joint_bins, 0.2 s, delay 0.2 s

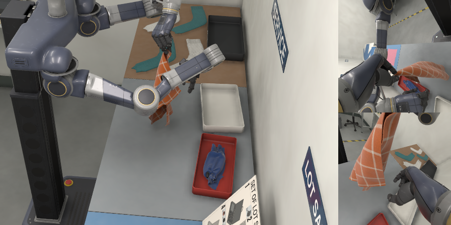R joints 1 83 -57 42 98 -103 -69, 520 31 1060, -11 -5 -99, -43 90 0, 26, tips 15 18 124, 15 75 126, 6 44 74, -10 40 66, -21 39 60. L joints 22 98 -51 81 115 -99 -66, 434 14 1230, 33 -15 -93, 63 77 10, 0, tips 13 -38 125, 17 -50 125, 6 -45 62, -10 -43 56, -22 -42 51. Torso joints 603. Base. Camera 508 -1518 2175, -3 78 -63, 100 7 4

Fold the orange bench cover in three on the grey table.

135 123 124 146 133 122 128 62 128 131 127 128 126 128 128 128 128 128 128 128 128 128 128 128 128 128 129 128 128 128 0 128 128 128 128 128 128 128 128 128 128 128 128 128 128 128 129 128 128 128
